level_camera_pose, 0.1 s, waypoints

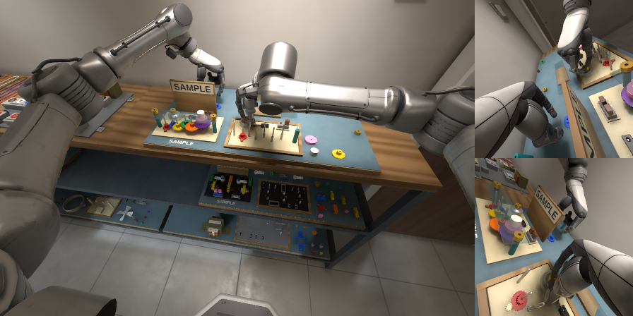R 27 381 524, 0 100 0, -42 0 91, 3, tips 18 38 122, 20 66 123, 7 48 68, -11 47 60. L -88 362 658, 0 100 0, -100 0 -10, 12, tips 15 -31 134, 16 -71 135, 7 -47 80, -11 -43 71. Base. Camera 1294, 0 74 68, 100 0 0
R507595381500600500458500591003t500500500i500500500m500500500r500500500 L478590415500600500400500490012t500500500i500500500m500500500r500500500 B500500500

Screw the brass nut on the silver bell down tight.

R507595381500600500458500591000t500505498i501494498m500499500r500499500 L479592413500600500401500489012
